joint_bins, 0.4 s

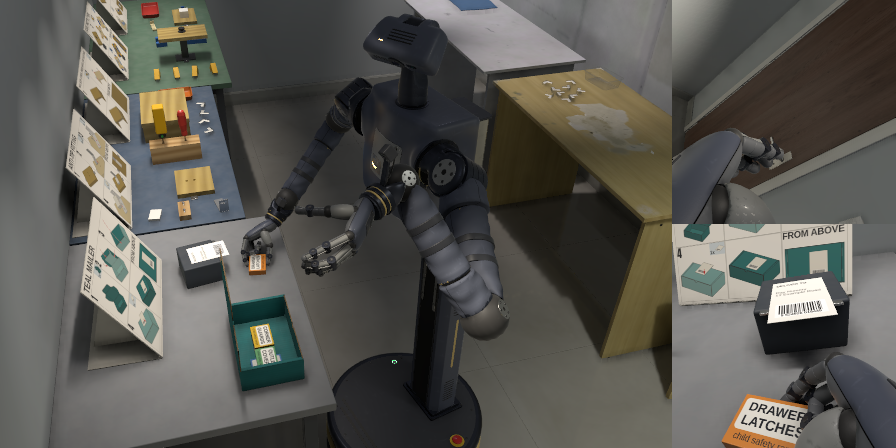R joints -30 53 -17 95 12 5 87, 365 -328 14, 27 65 -71, 93 -38 0, 30, tips 16 16 124, 15 77 125, 6 44 69, -10 40 60, -21 39 55. L joints 40 58 1 140 31 -96 141, 501 348 616, 93 -35 -9, -32 -92 22, 96, tips 15 12 123, 21 -106 124, 4 -106 125, -13 -107 122, -28 -104 102. Torso joints 831. Base. Camera 889 1215 1327, -37 -72 -59, -89 47 -1

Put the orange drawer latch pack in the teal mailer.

117 133 140 145 131 119 128 40 128 128 128 128 128 128 128 128 126 128 129 127 128 129 126 127 128 129 128 128 128 128 255 128 128 128 128 128 128 128 128 128 128 128 128 128 128 128 128 128 128 128
